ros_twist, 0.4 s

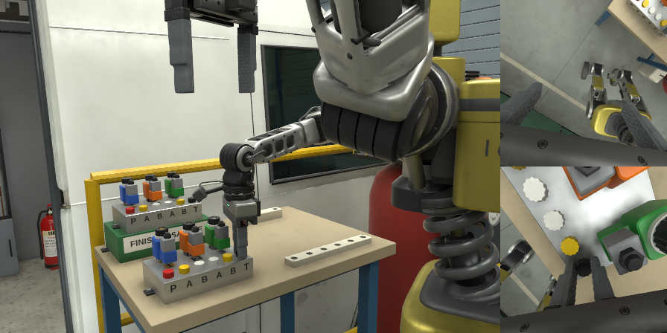R 410 -39 61, 0 0 -100, 78 -63 0, 20. L 225 257 412, 0 0 -100, 0 -100 0, 110. Base. Camera -66 636 391, 54 -82 -17, -84 -55 -2

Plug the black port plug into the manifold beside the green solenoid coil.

right_twist: {linear: {x: 0.000, y: -0.001, z: 0.004}, angular: {x: 0.00, y: 0.00, z: 0.00}}
right_gripper: {position: 0.000}
left_twist: {linear: {x: 0.000, y: 0.000, z: 0.000}, angular: {x: 0.00, y: 0.00, z: 0.00}}
left_gripper: {position: 0.110}
cmd_vel: {linear: {x: 0.000, y: 0.000}, angular: {z: 0.000}}
